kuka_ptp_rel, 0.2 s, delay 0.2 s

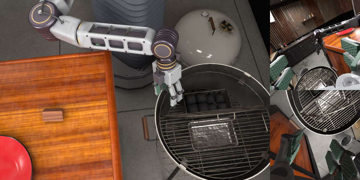R joints 53 72 -47 102 -115 87 -57, 599 -486 1047, 28 -16 -95, 94 -14 31, 65. L joints 26 18 -16 143 -113 67 -13, 414 -26 1315, 33 -94 -7, -94 -31 -15, 112. Torso joints 402. Camera 749 -850 1927, -26 31 -91, 78 62 -1

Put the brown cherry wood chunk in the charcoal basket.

R: PTP_REL {A1 -2.05, A2 7.92, A3 -0.10, A4 2.31, A5 5.07, A6 -3.28, A7 -8.39}
R: GRIP(74.6)
L: PTP_REL {A1 -0.02, A2 0.01, A3 0.04, A4 -0.03, A5 0.05, A6 -0.01, A7 -0.04}
